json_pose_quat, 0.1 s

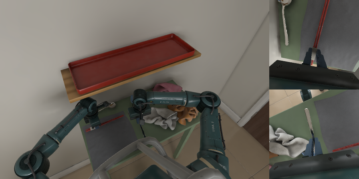R 447 -167 73, 0 0 -100, 12 99 0, 6. L 544 53 46, 3 1 -100, -100 0 -3, 16. Base. Camera 53 44 836, 60 -29 -75, -44 -90 -1
{"right": {"position": [0.447, -0.167, 0.073], "rotation": [0.002, 0.060, 0.998, 0.001], "gripper": 0.006}, "left": {"position": [0.544, 0.053, 0.046], "rotation": [0.014, -0.707, 0.707, -0.009], "gripper": 0.016}, "base": [0.000, 0.000, 0.000]}

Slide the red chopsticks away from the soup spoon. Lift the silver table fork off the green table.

{"right": {"position": [0.436, -0.172, 0.083], "rotation": [0.002, 0.094, 0.996, 0.001], "gripper": 0.005}, "left": {"position": [0.507, 0.053, 0.048], "rotation": [0.007, -0.707, 0.707, -0.004], "gripper": 0.012}}
